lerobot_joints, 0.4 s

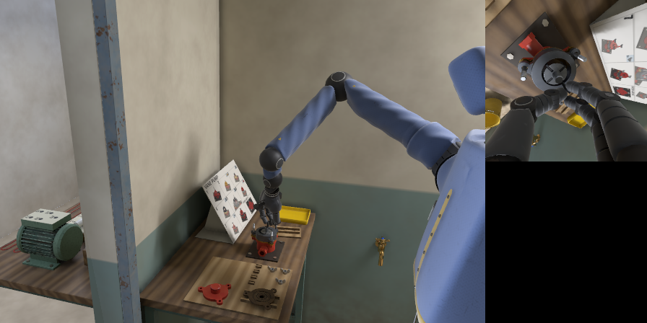R joints 118 36 -140 113 -72 -8 -163, 733 -406 137, 15 -41 -90, 77 -53 37, 0, tips 0 -9 176, 15 9 178, -15 7 177. Torso joints 735. Base. Camera 295 1045 882, 35 -89 -30, -93 -37 1
{"j1.pos": 118.3, "j2.pos": 36.1, "j3.pos": -139.9, "j4.pos": 112.8, "j5.pos": -72.3, "j6.pos": -8.1, "j7.pos": -163.0, "grip.pos": 0, "thumb_x.pos": 0.0, "thumb_y.pos": -9.2, "thumb_z.pos": 175.7, "index_x.pos": 15.2, "index_y.pos": 8.8, "index_z.pos": 177.8, "middle_x.pos": -15.2, "middle_y.pos": 6.8, "middle_z.pos": 177.2, "t1.pos": 734.6, "forward.pos": 0.0, "left.pos": 0.0, "turn_left.pos": 0.0}

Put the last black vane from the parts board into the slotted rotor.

{"j1.pos": 116.7, "j2.pos": 36.1, "j3.pos": -139.9, "j4.pos": 112.6, "j5.pos": -71.6, "j6.pos": -9.8, "j7.pos": -163.0, "grip.pos": 0, "thumb_x.pos": 0.0, "thumb_y.pos": -6.9, "thumb_z.pos": 174.7, "index_x.pos": 15.2, "index_y.pos": 5.8, "index_z.pos": 176.5, "middle_x.pos": -15.2, "middle_y.pos": 5.9, "middle_z.pos": 176.3, "t1.pos": 734.9, "forward.pos": 0.1, "left.pos": 0.0, "turn_left.pos": 0.0}
